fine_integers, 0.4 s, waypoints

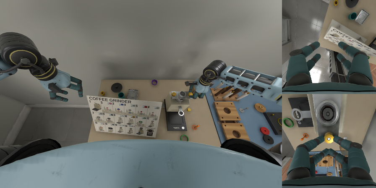R 423 -331 952, 0 -5 -100, 100 -3 0, 17, tips 19 -17 130, 19 17 131, -19 3 127, -19 -6 127. L 332 297 1125, 0 0 -100, 35 -94 0, 44, tips 19 30 131, 19 -30 131, -19 -31 131, -19 30 131. Base. Head 0 62. Camera 118 -1 1524, 47 0 -88, 0 -100 0
42307,-33101,95154,22324,21564,-496,1747,1909,-1692,12992,1857,1675,13071,-1857,349,12665,-1857,-602,12707,33171,29672,112535,-30925,-5516,20,4448,1888,3036,13075,1857,-3031,13087,-1857,-3091,13101,-1857,3028,13086,0,0,0,-9,10804

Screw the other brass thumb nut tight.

40778,-32137,95198,30343,7586,-1044,278,1890,1118,11493,1857,-2499,10198,-1857,-2562,10421,-1857,2345,10453,33156,29690,112533,-30926,-5517,30,4488,1888,3056,13078,1857,-3052,13086,-1857,-3136,13121,-1857,3122,13092,-9,-4,1,-26,10805
